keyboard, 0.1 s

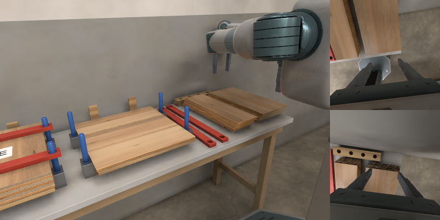R 345 339 1414, -1 100 0, 86 1 51, 95. L 566 340 1041, -1 100 -1, 86 1 51, 96. Base. Camera 524, -1 39 92, 100 2 0

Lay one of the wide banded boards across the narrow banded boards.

R> a2 s1 L> a2 s1 B 0 2 0.0
